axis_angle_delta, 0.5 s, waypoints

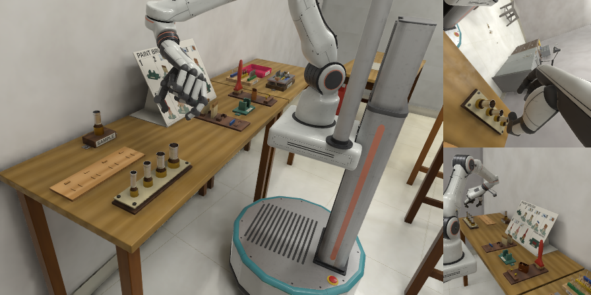R 368 508 190, -1 52 -85, -100 1 2, 37, tips 21 27 165, 22 108 168, 8 61 105, -14 58 90, -31 58 82. Base. Camera -83 1166 535, 36 -79 -49, -89 -45 8

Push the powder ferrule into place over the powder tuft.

position: 0.1 -0.5 3.8; rotation: -0.36 0.86 0.36 0.3; gripper: 4.6; thumb: 0.1 -0.6 1.0; index: 0.0 0.5 0.9; middle: 0.0 0.0 0.0; ring: 0.0 0.0 0.3; little: 0.2 -0.2 0.2
base: 0.0 0.0 0.0
